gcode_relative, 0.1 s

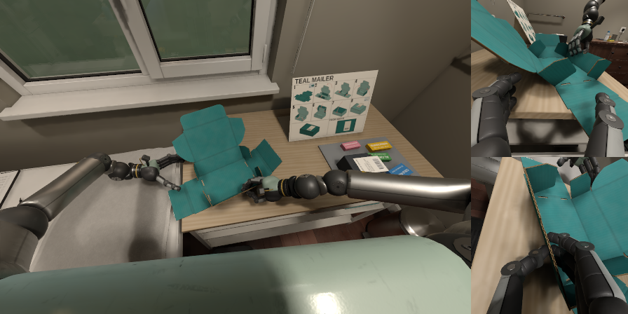R 391 -81 48, 29 71 -64, 87 8 49, 0, tips 0 -8 144, 23 5 146, 0 7 147, -23 10 148. L 507 204 46, 3 -98 -17, -100 -3 0, 126, tips 0 85 140, 23 -53 148, 0 -64 148, -23 -64 147. Base. Head -5 55. Camera 125 -6 669, 57 -5 -82, -9 -100 0

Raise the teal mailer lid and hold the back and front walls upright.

T1 G91 G1 X-0.1 Y0.5 Z0.6 A0.0 B0.0 C0.0 S0.5
T2 G91 G1 X5.7 Y-1.7 Z-0.7 A0.2 B0.0 C1.3 S126.1
